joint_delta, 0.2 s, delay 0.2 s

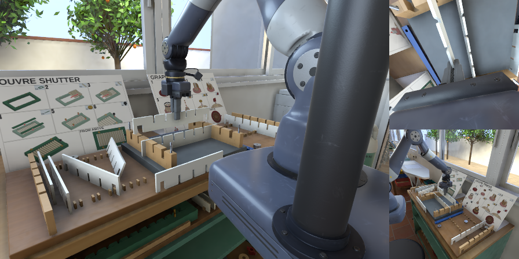R joints -13 43 85 0 52 88, 521 106 138, 0 0 -100, -96 -26 0, 5. Torso joints 513. Base. Camera -182 360 317, 87 -40 -29, -42 -91 2

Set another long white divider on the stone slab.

R501532503500465499495 B500500500
